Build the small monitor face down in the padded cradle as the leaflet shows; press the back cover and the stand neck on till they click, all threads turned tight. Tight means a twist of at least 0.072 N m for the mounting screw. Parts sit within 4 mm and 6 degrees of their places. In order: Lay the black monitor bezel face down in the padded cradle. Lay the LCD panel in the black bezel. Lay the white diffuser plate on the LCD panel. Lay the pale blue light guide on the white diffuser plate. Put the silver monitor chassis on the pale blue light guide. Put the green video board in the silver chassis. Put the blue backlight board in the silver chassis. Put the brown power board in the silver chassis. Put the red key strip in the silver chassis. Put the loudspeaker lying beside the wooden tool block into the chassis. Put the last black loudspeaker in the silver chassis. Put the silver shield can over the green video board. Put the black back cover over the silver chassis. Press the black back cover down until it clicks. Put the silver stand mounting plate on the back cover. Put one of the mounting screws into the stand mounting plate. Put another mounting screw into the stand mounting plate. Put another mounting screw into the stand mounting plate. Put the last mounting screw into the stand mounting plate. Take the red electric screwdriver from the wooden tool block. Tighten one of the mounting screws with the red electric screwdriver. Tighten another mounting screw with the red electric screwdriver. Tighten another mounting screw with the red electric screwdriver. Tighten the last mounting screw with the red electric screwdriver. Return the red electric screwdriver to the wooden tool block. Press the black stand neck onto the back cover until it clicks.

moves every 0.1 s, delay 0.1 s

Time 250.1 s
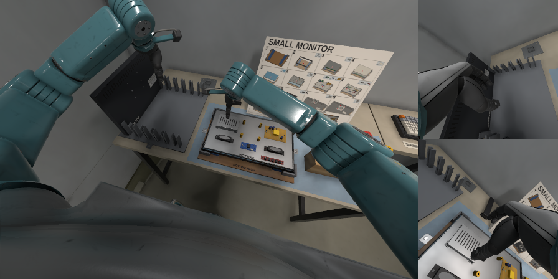C559 R524609355501600501527499596086t515496624i521597625m504597625e572569283 L457582369502600495534494406038t515480624i521427625m504427625e408559309 E516558

R500474500e490486492 L500474500e507485497
R500477500e491484493 L500477500e506484497
R499478500e491483494 L500478500e505484497
R500479500e492483494 L500480500e504484497
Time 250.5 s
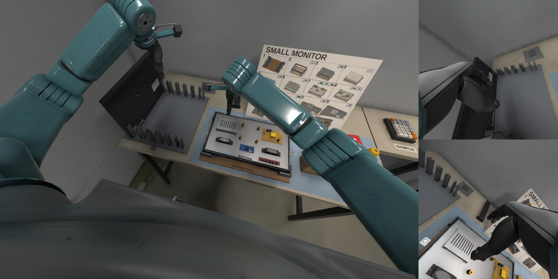C559 R524608358501600501526499596086t515496624i521597625m504597625e569572282 L458581371502600495534494406038t515480624i521427625m504427625e412562311 E516558

R500479500e493483494 L500479500e505483497
R500479500e493483494 L500479500e505484497
R500480500e493483495 L500479501e505484497
R500481500e493483495 L500481500e505484497
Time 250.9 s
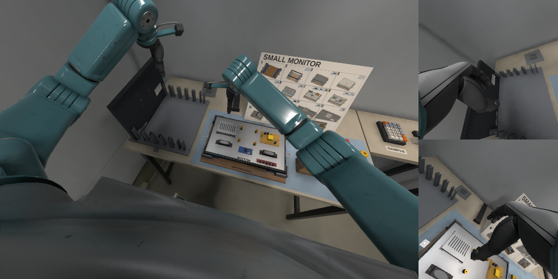C559 R525607360501600501526499596086t515496624i521597625m504597625e566574282 L458581373502600495534494406038t515480624i521427625m504427625e414564312 E516558

R500480500e492483495 L500480500e505484497
R500480500e491484494 L500480500e506485497
R500482500e490484494 L500482500e507487497
R500487500e490486493 L500487500e506489495
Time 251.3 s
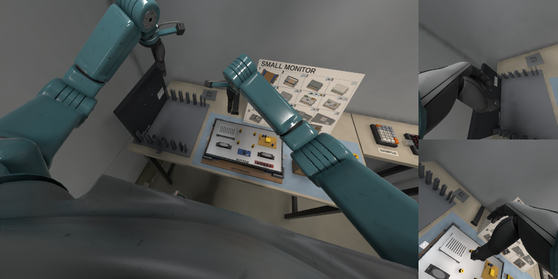C559 R526608362501600501526499596086t515496624i521597625m504597625e563576281 L459581375502600495534494406038t515480624i521427625m504427625e417566313 E516558

R500493500e490494494 Le506496497
Re494501497
hold
hold
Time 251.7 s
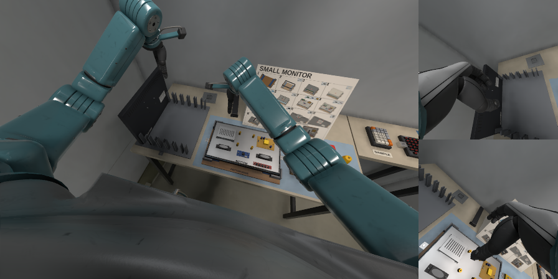C559 R526610363501600501527499596086t515496624i521597625m504597625e560579280 L459584376502600494534494406038t515480624i521427625m504427625e419569312 E516558

L500498500
hold
B500506493
B499517479
